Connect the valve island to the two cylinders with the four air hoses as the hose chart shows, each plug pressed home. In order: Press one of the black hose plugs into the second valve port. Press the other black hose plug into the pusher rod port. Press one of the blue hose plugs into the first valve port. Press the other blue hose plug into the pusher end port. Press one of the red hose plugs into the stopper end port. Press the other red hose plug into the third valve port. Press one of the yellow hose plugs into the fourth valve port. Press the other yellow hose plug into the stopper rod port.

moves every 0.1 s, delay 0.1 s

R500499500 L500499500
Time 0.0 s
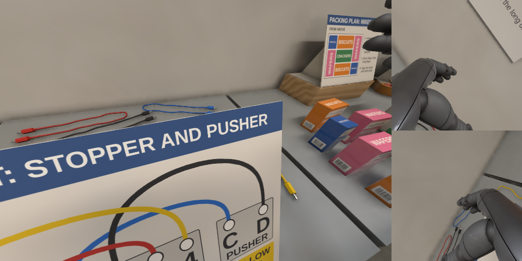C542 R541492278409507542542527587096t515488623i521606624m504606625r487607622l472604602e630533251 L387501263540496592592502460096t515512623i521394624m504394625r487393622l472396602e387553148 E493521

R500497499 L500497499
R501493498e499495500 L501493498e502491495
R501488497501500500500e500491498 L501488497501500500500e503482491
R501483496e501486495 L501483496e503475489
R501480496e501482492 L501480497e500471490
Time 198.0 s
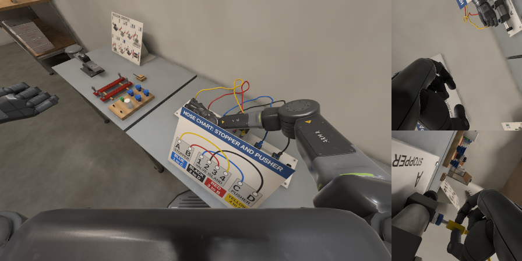C557 R499634388505523597400495506002t517535606i519558608m507545563r490543556l478542551e578576312 L388567326501528596400506499016t517474606i517431608m506456574r490460566l479461560e370537206 E500556

hold
hold
hold
hold
R501504499500500501500t502522486i505477482
R502507499500500502500t502523485i505476481
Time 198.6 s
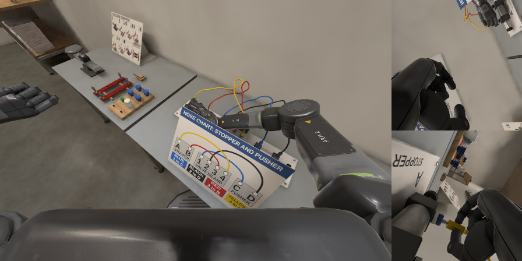C557 R499635388504523597400495506002t517535606i519558608m507545563r490543556l478542551e578576312 L388567326501527596400506499016t517474606i517431608m506456574r490460566l479461560e370537206 E500556

R503509499500500503500i505476480
R503510499500500503500
R502510500500500503500
R502512500499500502500
R503512501499500502500
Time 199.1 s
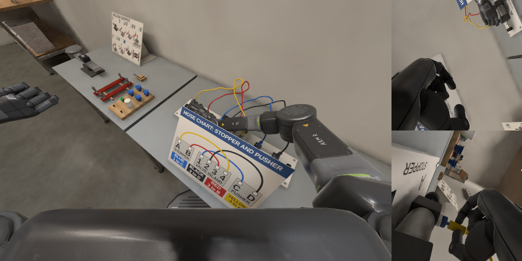C556 R499637388504522598401490506001t515535606i519559608m507545563r490543556l478542551e578580311 L388567326501527596400506499016t517474606i517431608m506456574r490460566l479461560e370537207 E500556

R504512502
R506511502
R507510500t508523485i505476482
R507510498
R506510497
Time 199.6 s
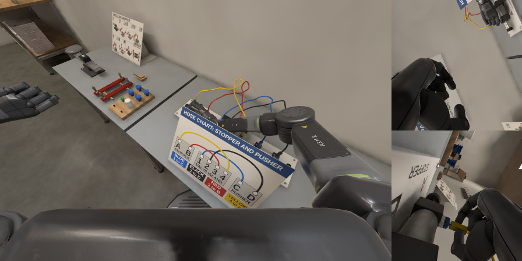C556 R500638388503522598401488506001t513536605i518559609m507545563r490543556l478542551e578581311 L388567326501527596400506499016t517474606i517431608m506456574r490460566l479461560e370537207 E500556

R503510497
R501510497
R500510499e495502501
R500509501i506475480e494501501
R501508502e495502501
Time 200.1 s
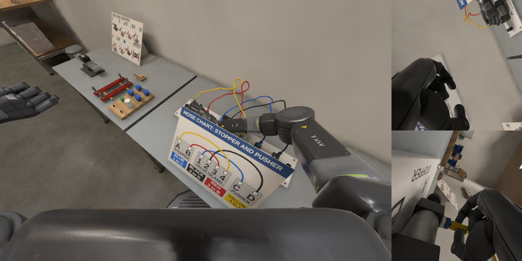C556 R499638388503522597401488506000t513537605i518559609m507545563r490543556l478542551e578581310 L388567326501527596400506499016t517474606i517431608m506456574r490460566l479461560e370537207 E500556

R503506503
R503505502
R504504501
hold
hold
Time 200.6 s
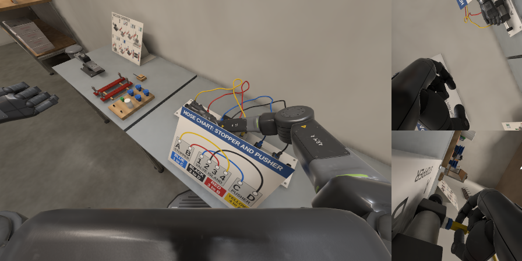C556 R499639388503522597401489506000t512537605i518559609m507545563r490543556l478542551e577581311 L388567326501527596400506499016t517474606i517431608m506456574r490460566l479461560e370537207 E500556

hold
hold
R502502500500500497500
R501499500500500494500
R501497500
R501496500500500498500
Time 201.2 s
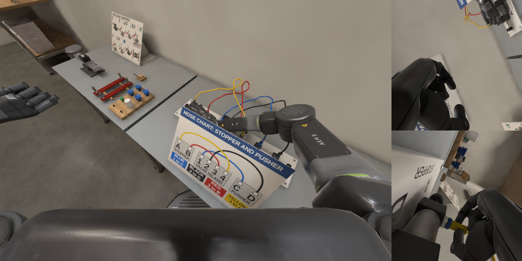C557 R499638387504522597400494506001t514537605i518559609m507545563r490543556l478542551e577580311 L388567326501527596400506499016t517474606i517431608m506456574r490460566l479461560e370537206 E500556

R501496500t506521486i505477482
Rt506521485i506477481
Rt506522484i506476480
hold
hold
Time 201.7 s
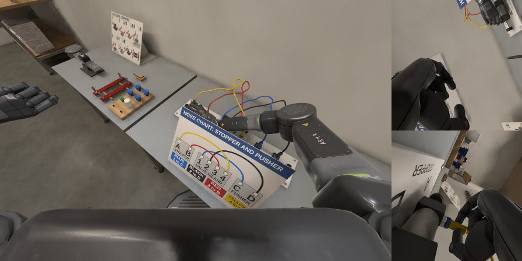C557 R499638387504522597400495506001t515536605i518559609m507545563r490543556l478542551e578579310 L388567326501528596400506499016t517474606i517431608m506456574r490460566l479461560e370537206 E500556

R501498500t503512493i503486492
R501499500t499500500i500499500
Rt500499500i500501500
Rt500498500i500502500
Rt500498500i500502500
R501499499499500500500t500497501i500503500
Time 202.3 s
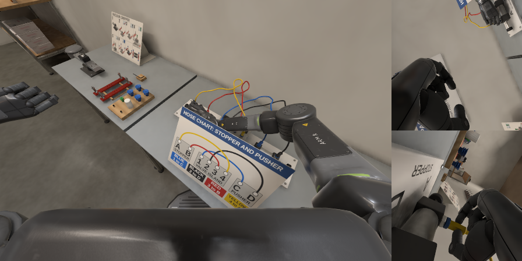C557 R499638387504522597400494506003t515535605i518560609m507545563r490543556l478542551e578579311 L388567326501527596400506499016t517474606i517431608m506456574r490460566l479461560e370537206 E500556

R502494494495497499500t500491502i499509499m500499504r500498504l500499503
R502488488492494498500t501492500i499509498m500499506r500499503
R502481487488491497500i499505499r500498507l501498506
R500476489485489497500t502498500m500500506r500499504e514458507
R500472494483489497500i500499500m500500506r500500504l500500503
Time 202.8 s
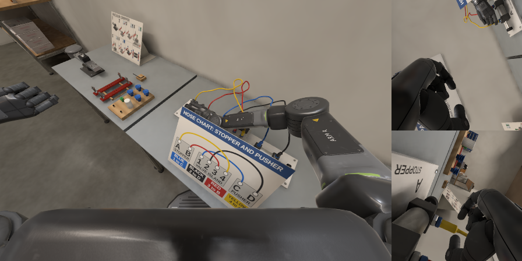C557 R499635384500529596400496501015t516526606i517569608m507544567r490542559l478541554e583572312 L388567326501528596400506499016t517474606i517431608m506456574r490460566l479461560e370537206 E500556

R499473495483489496500r500500502l500500502
R498472497483488496500r500500502l500500502
R498471498484488497500
R497465499487491498500r500500502
R496459499490493498500t500497500i500503500r500499501
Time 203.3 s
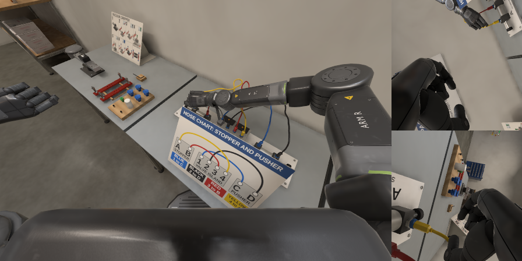C557 R498621380483557580402500479016t517525607i517569608m507544574r490541564l478540559e586550314 L388567326501527596400506499016t517474606i517431608m506456574r490460566l479461560e370537206 E500556

R493451501t498492500i499508500r500499501
R492446504t497487506i498513506m500500501
R490443507499500500500t498487509i498512508
R490443509i499508507
R490445511
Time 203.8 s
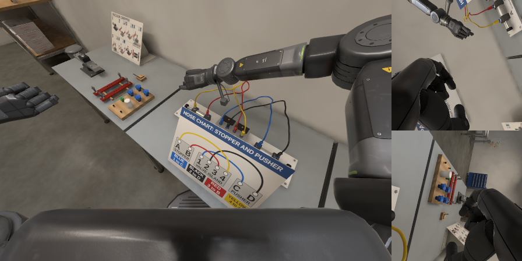C557 R494597381479565574404500473034t515513612i515581613m507544574r490540566l478540559e582529313 L388567326501527596400506499016t517474606i517431608m506456574r490460566l479461560e370537206 E500556

R491447512t499499501
R492454511t500499500
R494464508t501500500
R497479505t501500500
hold
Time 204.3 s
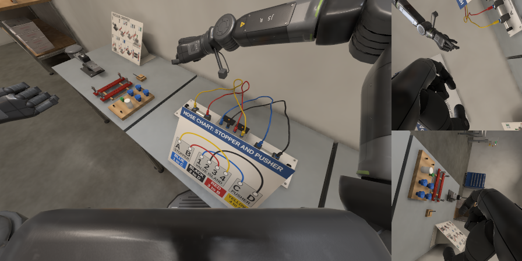C557 R489573387479565573404500473040t515509616i515584616m507544575r490540566l478540559e575515310 L388567326501528596400506499016t517474606i517431608m506456574r490460566l479461560e370537206 E500556

hold
hold
hold
hold
hold
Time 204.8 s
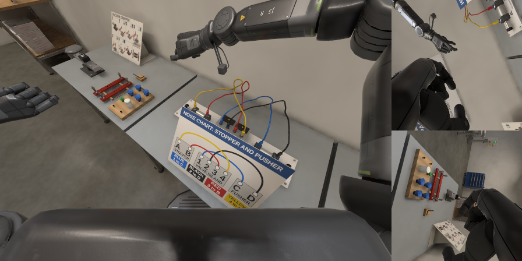C557 R488571387479565573404500473040t515509616i515584616m507544575r490540566l478540559e574514309 L388567326501528596400506499016t517474606i517431608m506456574r490460566l479461560e370537206 E500556

hold
hold
hold
hold
hold
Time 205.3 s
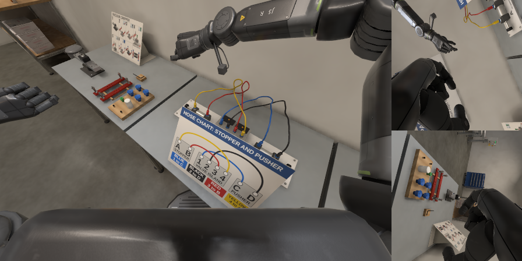C557 R488571387479565573404500473040t515509616i515584616m507544575r490540566l478540559e575514309 L388567326501528596400506499016t517474606i517431608m506456574r490460566l479461560e370537206 E500556

done
